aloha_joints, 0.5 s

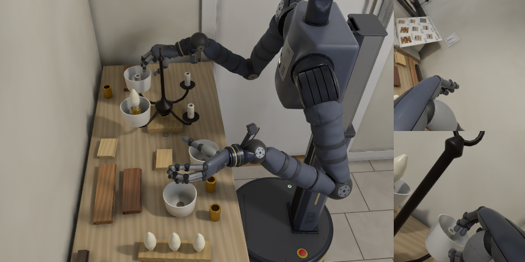R joints 18 14 -15 119 3 -64 16, 600 -158 1020, 54 7 -84, 83 11 54, 32, tips 15 24 124, 24 70 125, 6 70 125, -10 41 66, -21 39 59. L joints -23 17 21 141 -19 -34 132, 451 387 1130, 96 -25 13, -25 -97 -1, 96, tips 15 12 123, 21 -106 124, 4 -106 125, -13 -107 122, -28 -104 102. Torso joints 738. Base. Camera 390 1093 1894, 2 -72 -69, -100 -3 0
[-0.394, 0.300, 0.367, 2.464, -0.328, -0.589, 2.311, 1.00, 0.015, 0.012, 0.123, 0.021, -0.106, 0.124, 0.004, -0.106, 0.125, -0.013, -0.107, 0.122, -0.028, -0.104, 0.102, 0.312, 0.245, -0.261, 2.081, 0.061, -1.115, 0.276, 0.33, 0.015, 0.024, 0.124, 0.024, 0.070, 0.125, 0.006, 0.070, 0.125, -0.010, 0.041, 0.066, -0.021, 0.039, 0.059, 0.738, 0.000, 0.000, 0.000]

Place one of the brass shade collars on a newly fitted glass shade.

[-0.394, 0.300, 0.367, 2.464, -0.328, -0.589, 2.311, 1.00, 0.015, 0.012, 0.123, 0.021, -0.106, 0.124, 0.004, -0.106, 0.125, -0.013, -0.107, 0.122, -0.028, -0.104, 0.102, 0.352, 0.244, -0.257, 2.093, 0.078, -1.166, 0.272, 0.36, 0.015, 0.021, 0.125, 0.023, 0.074, 0.126, 0.006, 0.068, 0.124, -0.010, 0.041, 0.066, -0.021, 0.039, 0.059, 0.738, 0.000, 0.000, 0.000]
